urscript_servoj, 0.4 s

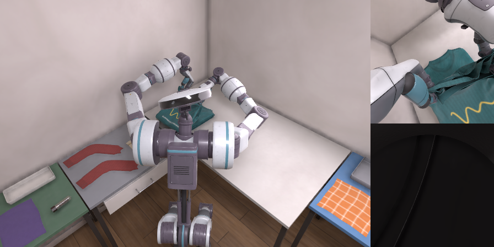R joints 98 29 -56 77 138 -103 -77, 667 -43 196, -42 37 -83, -61 57 56, 0, tips 20 43 153, 32 62 155, 6 63 155. L joints 121 26 -80 76 86 -97 7, 806 88 190, -42 38 -83, -61 55 56, 1, tips 20 -40 154, 29 -60 154, 5 -61 154. Torso joints 369. Base. Camera -788 -133 1292, 74 10 -66, 9 -99 -5
servoj([1.7139, 0.5074, -0.9831, 1.3517, 2.4055, -1.8037, -1.3526]) # right
rq_move(255) # right
set_thumb([0.020, 0.043, 0.153]) # right
set_index([0.032, 0.062, 0.155]) # right
set_middle([0.006, 0.063, 0.155]) # right
servoj([2.1078, 0.4560, -1.3881, 1.3203, 1.5031, -1.6889, 0.1205]) # left
rq_move(254) # left
set_thumb([0.020, -0.040, 0.154]) # left
set_index([0.029, -0.060, 0.154]) # left
set_middle([0.005, -0.061, 0.154]) # left
set_torso([0.369])
set_base([0.000, 0.000, 0.0000])

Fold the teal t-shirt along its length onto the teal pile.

servoj([1.6905, 0.4945, -0.9918, 1.2495, 2.4042, -1.8547, -1.4356]) # right
set_thumb([0.024, 0.071, 0.143]) # right
set_index([0.029, 0.044, 0.147]) # right
set_middle([0.006, 0.054, 0.150]) # right
servoj([2.0813, 0.3795, -1.4125, 1.2040, 1.4767, -1.6799, 0.0807]) # left
rq_move(255) # left
set_thumb([0.024, -0.069, 0.143]) # left
set_index([0.029, -0.043, 0.147]) # left
set_middle([0.007, -0.054, 0.150]) # left
set_torso([0.370])
set_base([0.000, 0.000, -0.0001])
